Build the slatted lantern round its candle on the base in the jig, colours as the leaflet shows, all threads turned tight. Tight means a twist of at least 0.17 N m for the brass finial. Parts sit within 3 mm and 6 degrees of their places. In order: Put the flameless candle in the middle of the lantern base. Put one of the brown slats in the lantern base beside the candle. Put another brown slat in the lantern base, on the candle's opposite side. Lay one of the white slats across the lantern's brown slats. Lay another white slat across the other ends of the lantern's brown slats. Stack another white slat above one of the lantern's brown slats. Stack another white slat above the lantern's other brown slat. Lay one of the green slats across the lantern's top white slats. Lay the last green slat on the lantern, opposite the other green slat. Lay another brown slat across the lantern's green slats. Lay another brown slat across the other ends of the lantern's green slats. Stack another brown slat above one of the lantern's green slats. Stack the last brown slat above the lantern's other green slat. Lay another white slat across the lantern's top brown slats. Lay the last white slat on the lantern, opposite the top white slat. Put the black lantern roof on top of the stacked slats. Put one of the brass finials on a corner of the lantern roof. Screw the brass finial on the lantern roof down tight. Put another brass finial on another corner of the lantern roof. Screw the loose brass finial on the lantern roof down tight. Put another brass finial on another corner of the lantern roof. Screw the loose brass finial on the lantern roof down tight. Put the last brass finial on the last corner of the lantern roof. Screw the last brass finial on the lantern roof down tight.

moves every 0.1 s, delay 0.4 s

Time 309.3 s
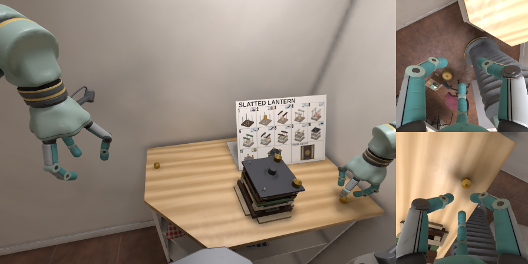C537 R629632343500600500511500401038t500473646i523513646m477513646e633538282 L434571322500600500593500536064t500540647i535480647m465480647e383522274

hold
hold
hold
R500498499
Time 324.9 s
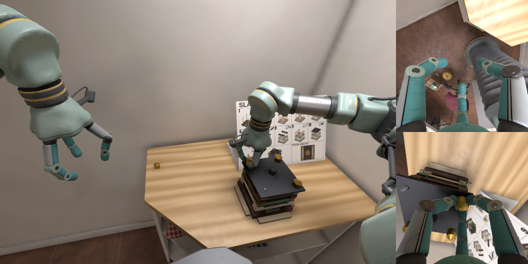C537 R544612360500600500517500599019t500482646i515508646m486509646e606550326 L434571322500600500593500536064t500540647i535480647m465480647e383522274

R499498499500565500500t500515493i482490489
R499498499500566500500
R499498499500566500500m518487488
R499498499501565499500
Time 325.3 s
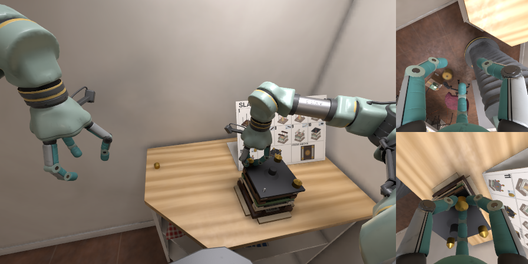C537 R544612360500600500584500554018t500483646i515509646m486510646e606552326 L434571322500600500593500536064t500540647i535480647m465480647e383522274

R499498499501565499500
R499498499500565500500
R499498499500565500500
R499498499500565500500e497507502
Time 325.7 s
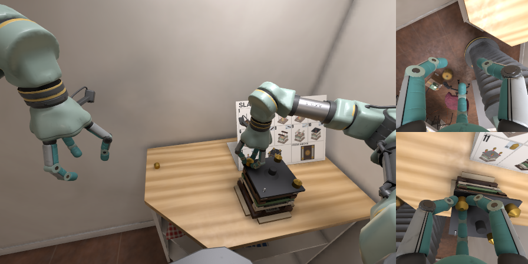C537 R544612360500600500599500484018t500483646i515509646m486510646e606556326 L434571322500600500593500536064t500540647i535480647m465480647e383522274

R498498499501565500500
R498498499501566500500
R499498499500566500500i482491490
R499498500500565500500
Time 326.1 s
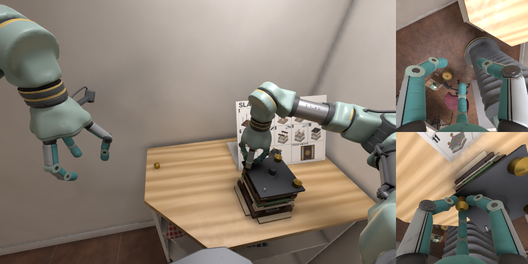C537 R544612360500600500554500416018t500483646i515509646m486510646e606559326 L434571322500600500593500536064t500540647i535480647m465480647e383522274

R499498500500565500500
R499498499501565500500
R499498499501565500500
R499498499500565500500i481491489
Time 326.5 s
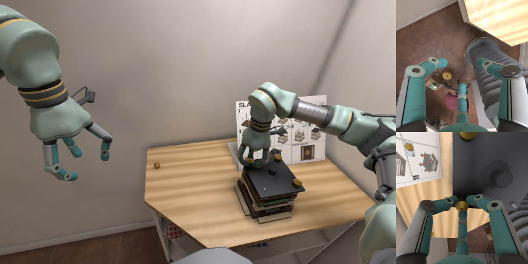C537 R544612359500600500463500407018t500483646i515509646m486510646e605562326 L434571322500600500593500536064t500540647i535480647m465480647e383522274

R499498500500565500500
R499498500500566500500
R499498499500566500500
R499498499501565500500
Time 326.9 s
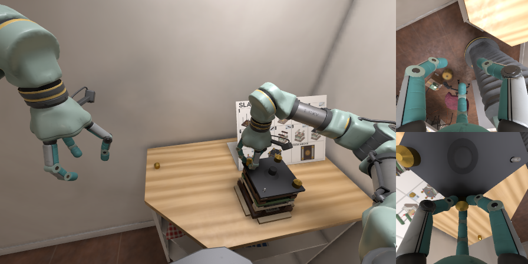C537 R544612359500600500407500464018t500483646i515509646m487510646e605566326 L434571322500600500593500536064t500540647i535480647m465480647e383522274

R499498499501561500500
R499498499500542500500
R499498499500520500500
Rt501513494i484493492m514488491
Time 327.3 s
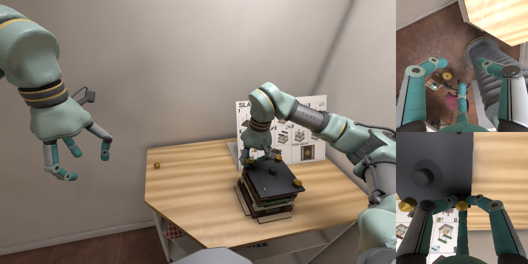C537 R544613360500600500411500546018t500483646i515509646m487510646e603570326 L434571322500600500593500536064t500540647i535480647m465480647e383522274

Rt501514493i482492491m516487490
Rt501515492i481492490m517487489
Rt501512494i486494493m513490492
R499498499500494500500t500504499i495498498m505497498
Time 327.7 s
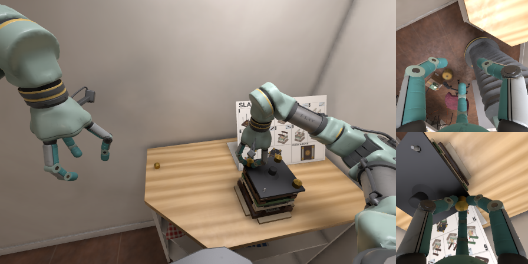C537 R544613359500600500442500582018t500483646i515509646m487510646e602574326 L434571322500600500593500536064t500540647i535480647m465480647e383522274

R499498499500485500500t500499500i501500500m500501500
R500498499500465500500t500498500i502501500m499501500
R500499499500447500500t500497500i503502500m498502500
R500499499500435500500t500497499i504502499m497502499
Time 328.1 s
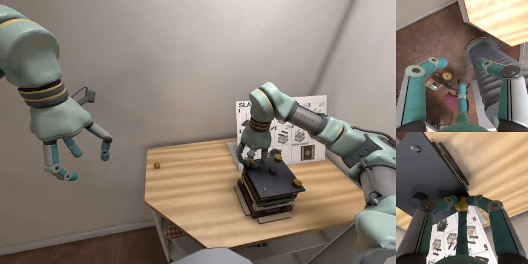C537 R544613360500600500442500582018t500483646i514509646m486509646e602574326 L434571322500600500593500536064t500540647i535480647m465480647e383522274

R500499499500432500500t500497500i504502500m496502500
R499498498500431500500
R499498498500431500500m497501500
R499498498500431500500t500499500m498500500
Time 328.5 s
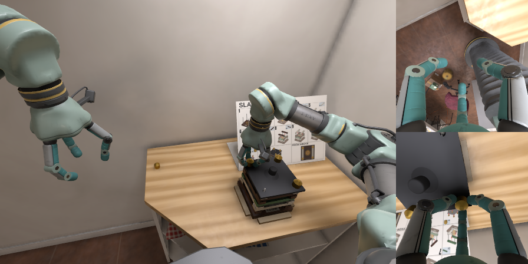C537 R544612360500600500410500544024t500479647i517511646m484511647e603571326 L434571322500600500593500536064t500540647i535480647m465480647e383522274

R500498498500432500500
R500498499500432500500
R499498499500431500500
R499498499500431500500
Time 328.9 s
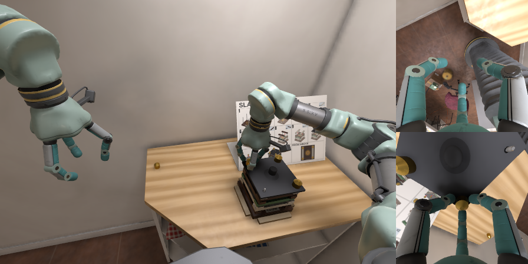C537 R544612360500600500405500469031t500477647i520512646m481512646e604566326 L434571322500600500593500536064t500540647i535480647m465480647e383522274

R499498498500431500500
R500498498500431500500
R500499498500431500500
R500499499500431500500
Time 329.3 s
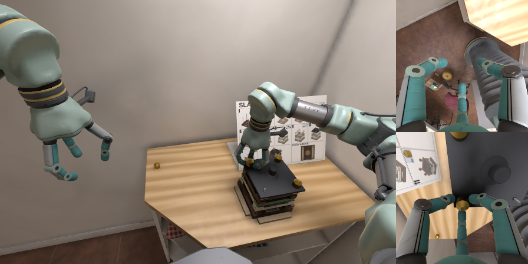C537 R544612360500600500463500407032t500476647i520512646m479512646e605561326 L434571322500600500593500536064t500540647i535480647m465480647e383522274

R499498499500431500500
R499498499500431500500
R499498498500431500500
R500498498500431500500
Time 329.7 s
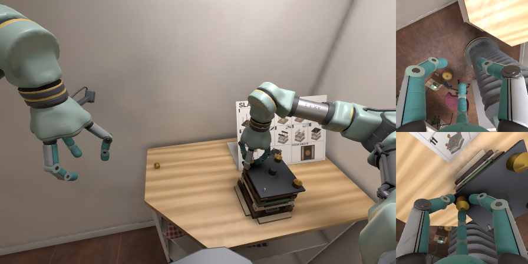C537 R544612360500600500558500419032t500476647i520512646m479512646e606558326 L434571322500600500593500536064t500540647i535480647m465480647e383522274

R500498499500431500500
R499498499500432500500
R499498499500432500500
R499498498500431500500
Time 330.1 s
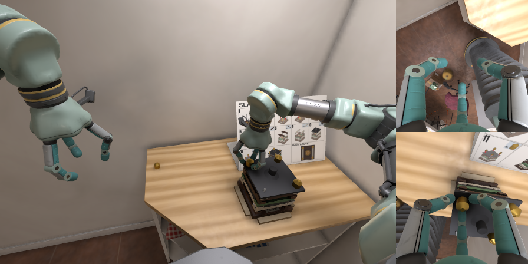C537 R544612360500600500600500494032t500476647i520512646m479512646e606555326 L434571322500600500593500536064t500540647i535480647m465480647e383522274

R499499498500431500500
R500499498500431500500
R499498499500435500500
R500498499500455500500
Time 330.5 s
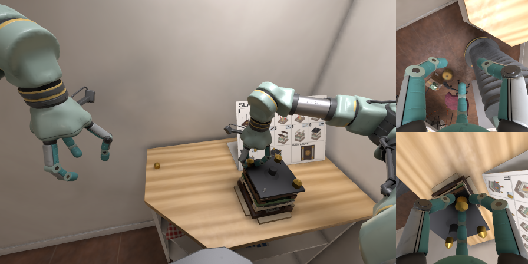C537 R544612360500600500569500573032t500476647i520512646m479512646e606552326 L434571322500600500593500536064t500540647i535480647m465480647e383522274

hold
hold
hold
hold
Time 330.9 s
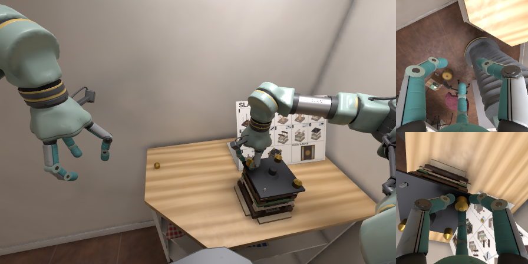C537 R544612360500600500490500600032t500476647i520512646m479512646e606549326 L434571322500600500593500536064t500540647i535480647m465480647e383522274

Rt500505500i494496500m507496500
Ri492495500m508495500
Rt500505500i497497500m504498500
Rt500501500i496497500
Rt500504498i496498498m505497497
Rt500510495i489494494m513492493
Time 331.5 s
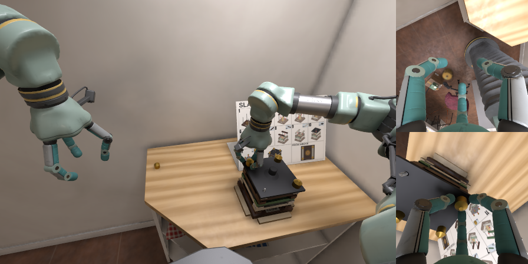C537 R544612360500600500481500598032t500476647i520512646m479512646e606549325 L434571322500600500593500536064t500540647i535480647m465480647e383522274

Rt500512494i487493492m515491492
Rt500511495i488493493
R499498498500512500500t500510496
R499498498500534500500
R499498499500554500500
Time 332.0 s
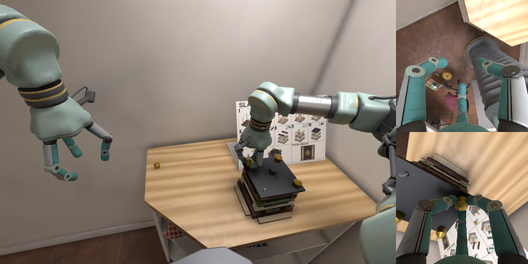C537 R544612360500600500481500598020t500481646i514509646m484509646e606549326 L434571322500600500593500536064t500540647i535480647m465480647e383522274

R499498499500563500500
R499497498500565500500t500511495i486494492m514489491
R499498498500565500500t500512494i484493491m516488490
R499498498500565500500t500514494i482492490m518487489
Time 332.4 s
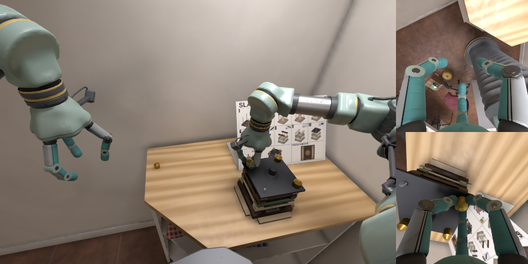C537 R544612359500600500507500600019t500482646i514508646m485510646e606549325 L434571322500600500593500536064t500540647i535480647m465480647e383522274

R499498498501565500500
R499497498501565500500t500513494
R498498498500565500500
R498498499500566500500
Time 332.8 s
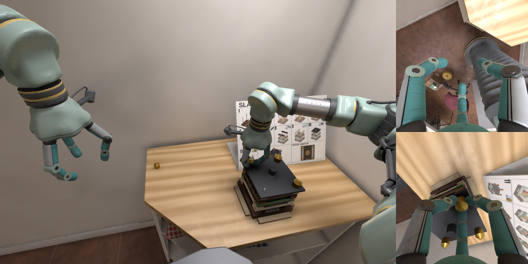C537 R544612359500600500571500570018t500482646i514508646m485510646e606552326 L434571322500600500593500536064t500540647i535480647m465480647e383522274

R498497499500566500500
R499497499500565500500
R498498499500565500500i481493490m517486489e496505503
R498498499500565500500
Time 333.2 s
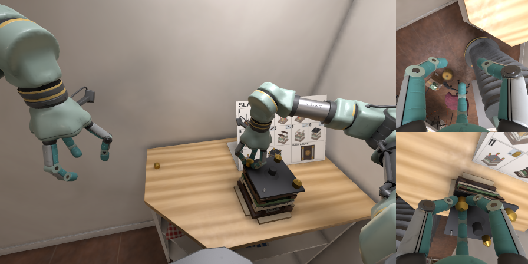C537 R544613359500600500599500484018t500483646i514508646m485510646e606555325 L434571322500600500593500536064t500540647i535480647m465480647e383522274

R498498499501565499500
R498498499501565500500
R498498499500565500500
R498498499500565500500
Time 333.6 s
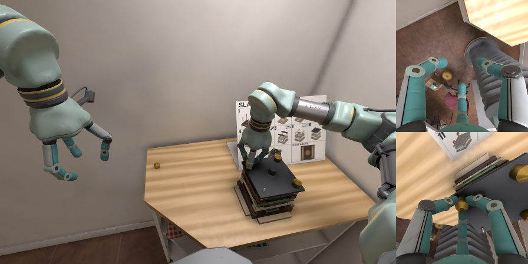C537 R544612359500600500554500416018t500483646i514508646m485510646e605558326 L434571322500600500593500536064t500540647i535480647m465480647e383522274

R498498500500565500500
R498498500501565500500
R498498500501565500500
R499498500500566500500
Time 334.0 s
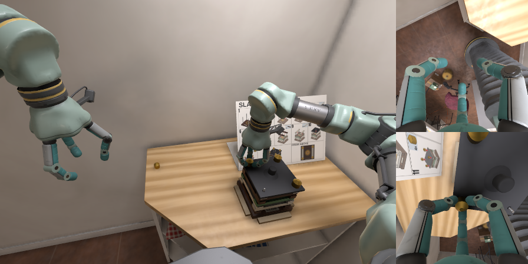C537 R544612359500600500474500403018t500483646i514508646m485510646e605561326 L434571322500600500593500536064t500540647i535480647m465480647e383522274

R499498500500566500500i480493489m517485489
R499498500500565500500
R499498500501565500500
R499498500501565500500
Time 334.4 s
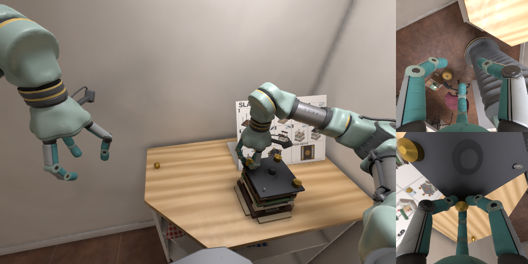C537 R544612359500600500411500455018t500483646i514508646m485510646e605564326 L434571322500600500593500536064t500540647i535480647m465480647e383522274

R500498500501565500500
R500498500500553500500
R500498500500531500500
hold
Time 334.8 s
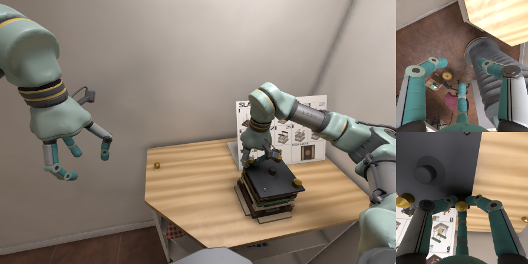C537 R544612359500600500403500526018t500483646i514508646m485509646e604569326 L434571322500600500593500536064t500540647i535480647m465480647e383522274

Ri481494490
hold
hold
R500498500500493500500t500507497i490497495m509492495
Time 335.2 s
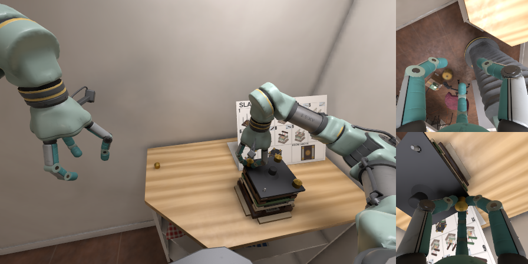C537 R544613359500600500442500581018t500482646i513508646m485509646e603573326 L434571322500600500593500536064t500540647i535480647m465480647e383522274

R500498500500484500500t500499500i500499500m501500500
R500498500501465500500t500499500i501501500m499501500
R500498499501447500500t500498500i502501500m498502500
R500498499500435500500t500497500i503502500m497502500
R500498499500431500500
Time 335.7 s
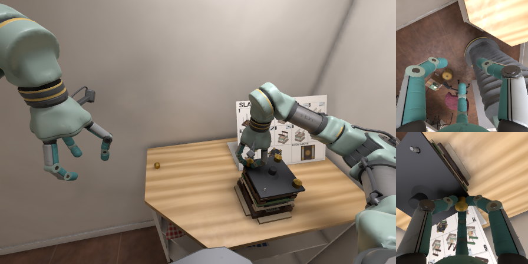C537 R544613359500600500442500582018t500482646i513508646m485509646e603573326 L434571322500600500593500536064t500540647i535480647m465480647e383522274

R500498499500431500500t500499500
R500498498500431500500i501500499
R500498498500431500500i501500500m499501500
R499498498500431500500i502501500
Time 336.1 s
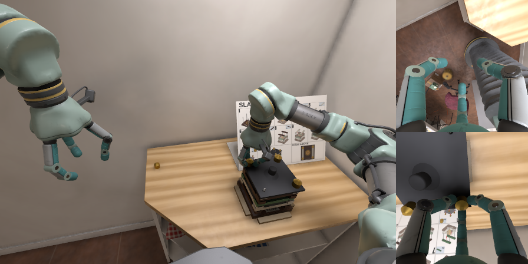C537 R544612360500600500406500535024t500479646i516511646m483510646e604569326 L434571322500600500593500536064t500540647i535480647m465480647e383522274

R499498499500431500500t500499500
R499499498500431500500m499500500
R500499499501431500500i501500500
R500498498501431500500t500499500i501500500
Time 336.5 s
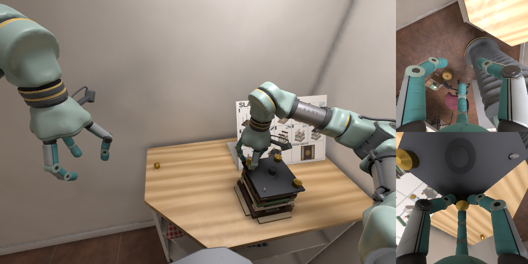C537 R544612359500600500409500459028t500478646i518511646m481511647e605564326 L434571322500600500593500536064t500540647i535480647m465480647e383522274

R499498498500431500500
R499498498500431500500
R499498499500432500500
R500498499500432500500
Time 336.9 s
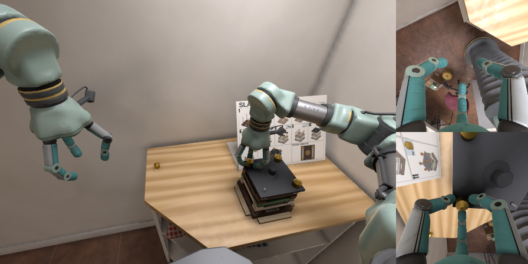C537 R544612359500600500474500403030t500477646i519512646m480512647e605560326 L434571322500600500593500536064t500540647i535480647m465480647e383522274

R500498499500431500500
R500498498500431500500
R500498498500431500500
R499499498500431500500
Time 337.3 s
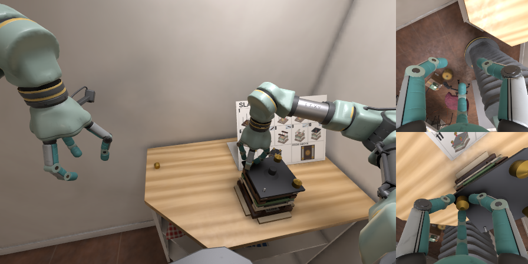C537 R544612359500600500567500426031t500476646i520512646m480512647e606557326 L434571322500600500593500536064t500540647i535480647m465480647e383522274

R499499499500431500500
R499498499500431500500
R500498499500431500500
R500498499500431500500
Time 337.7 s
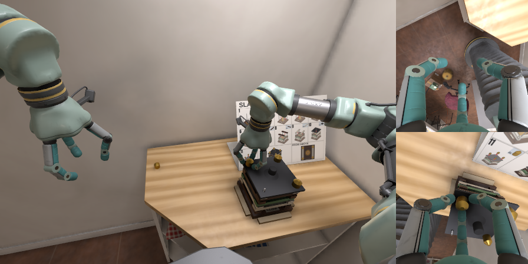C537 R544612359500600500600500493031t500476646i520512646m480512647e606554326 L434571322500600500593500536064t500540647i535480647m465480647e383522274

R499498498500431500500
R499498498500435500500
R499498498500456500500
R499499498500479500500
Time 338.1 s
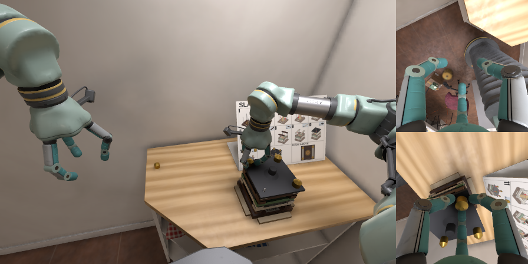C537 R544612359500600500568500573031t500476646i520512646m480512647e606551326 L434571322500600500593500536064t500540647i535480647m465480647e383522274

hold
hold
R500498499
Rt500504500i497498500m504498500
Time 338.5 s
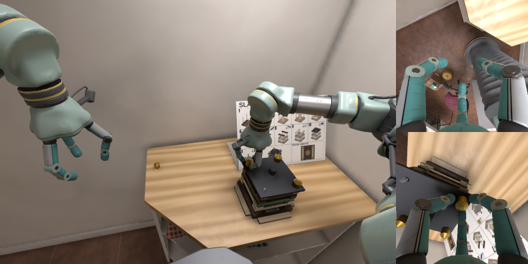C537 R544612359500600500490500600031t500476646i520512646m480512647e606548326 L434571322500600500593500536064t500540647i535480647m465480647e383522274

Rt500505500i496498500m505497500
hold
Rt500505500i496498500m505497500
Rt500501500i496498500m501500499
Ri496497500m500500499
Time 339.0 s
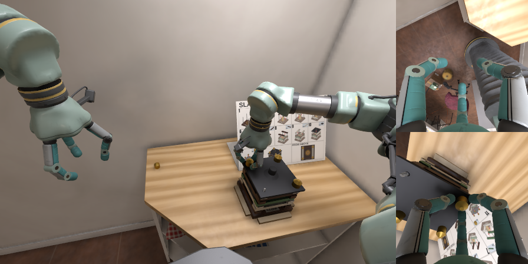C537 R544612359500600500480500598031t500476646i520512646m480512647e606548326 L434571322500600500593500536064t500540647i535480647m465480647e383522274

Rt500504498i496497498m507496497
Rt500510496i490494494m514492494
R500499498500504500500t500512494i488493492m516491492
R499498498500523500500i488493493
R499498498500544500500t500511495
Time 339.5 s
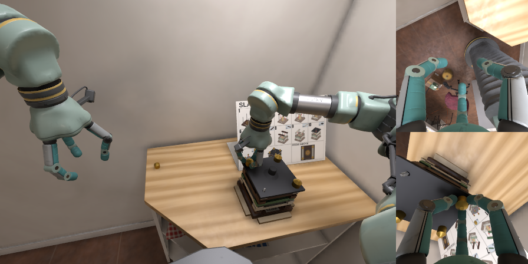C537 R544612359500600500480500598022t500481647i516509647m483510647e606548326 L434571322500600500593500536064t500540647i535480647m465480647e383522274

R499498499500558500500m513491493
R499498499500563500500i487494493m513490493
R499498499501564500500
R499498499501564500500i486494492m514490492
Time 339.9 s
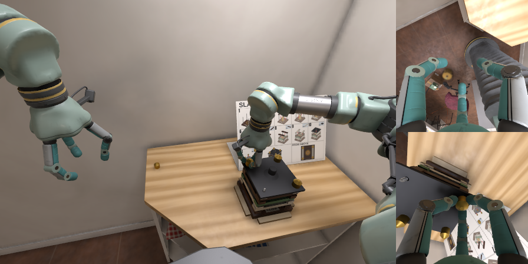C537 R544612359500600500490500599019t500483646i515508646m485509646e606549325 L434571322500600500593500536064t500540647i535480647m465480647e383522274

R499498499500564500500t500513495i484493492m516489491
R499498499500564500500t500514493i483491490m518488489
R499498499500564500500t500512494i485492492m516489491
R499498499501564500500t500514493i483491490m518488489
